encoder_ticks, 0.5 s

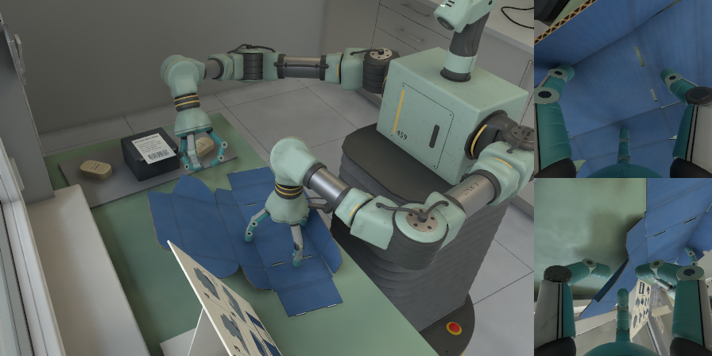R joints 80 48 -63 80 -104 104 63, 570 -235 92, 5 59 -81, -45 74 51, 37, tips 0 -27 133, 23 13 132, -23 13 132. L joints 88 14 -84 94 -132 118 121, 488 12 24, 0 1 -100, 15 99 1, 136, tips 0 66 147, 68 -41 145, -72 -39 144. Torso joints 179. Base. Camera 955 639 839, -43 -65 -63, -85 52 4
2953,2596,1330,2953,868,3227,2767,37,0,-27,133,23,13,132,-23,13,132,3051,2212,1094,3115,550,3394,3419,136,0,66,147,68,-41,145,-72,-39,144,179,0,0,2048

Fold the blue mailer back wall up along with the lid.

2947,2598,1332,2955,868,3223,2767,37,0,-27,133,23,13,132,-22,13,132,3087,2436,1066,3212,552,3418,3280,115,0,65,147,57,-33,146,-57,-33,147,183,0,0,2048
